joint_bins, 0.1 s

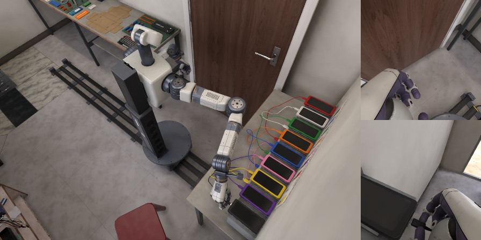R joints 84 66 97 90 -69 -47 14, -179 -810 913, 9 -44 -89, -98 -20 0, 1, tips 18 35 105, 18 57 107, 6 45 63, -10 41 57, -22 41 51. L joints 15 27 -27 126 52 -96 54, 365 63 783, -51 -44 -74, -86 21 46, 14, tips 17 -26 106, 17 -67 108, 7 -43 74, -10 -40 66, -21 -39 60. Torso joints 604. Base. Camera -444 -924 2104, 31 45 -84, 72 -69 -10

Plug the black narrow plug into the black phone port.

126 128 126 123 114 125 141 0 128 128 128 128 128 128 128 128 128 128 128 128 128 128 128 128 128 128 128 128 128 128 39 128 128 128 128 128 128 128 128 128 128 128 128 128 128 128 128 128 128 128
